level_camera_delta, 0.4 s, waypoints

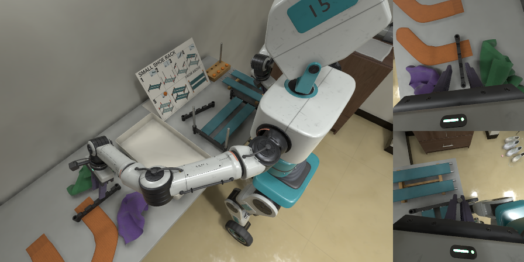R 349 798 805, 37 91 21, 48 0 -88, 11. L -422 861 318, -29 91 -28, -70 0 71, 42. Base. Camera 960, -2 81 58, 100 2 0

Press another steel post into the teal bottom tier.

R500515500500500500489 L500500500 B500500500
